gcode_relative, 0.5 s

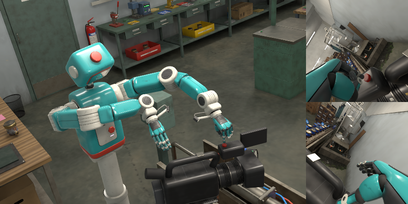R 391 88 1524, 30 15 -94, 88 -43 21, 63, tips 10 -8 81, 14 70 82, 2 70 82, -8 70 80, -18 67 69. L 500 265 1493, 20 -4 -98, -96 17 -21, 0, tips 14 -29 53, 11 -32 82, 4 -29 49, -7 -27 44, -15 -26 39. Camera 1201 -455 2224, -74 47 -48, 59 79 -14

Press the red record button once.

T1 G91 G1 X-1.3 Y-0.3 Z0.3
T2 G91 G1 X-1.6 Y-0.2 Z-15.6
